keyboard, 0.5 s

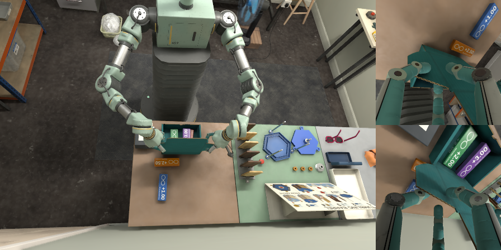R 13 1084 325, 34 94 -6, 94 -33 12, 32, tips 0 -24 147, 21 12 147, -21 12 147. L 273 1083 332, -33 94 -8, -49 -24 -84, 32, tips 0 24 146, 20 -12 146, -21 -12 147. Base. Camera 1304, 13 92 38, 99 -14 0

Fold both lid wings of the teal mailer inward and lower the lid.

R> a3 f4 i8 e18 j2 L> d3 f4 w1 i8 q18 l2
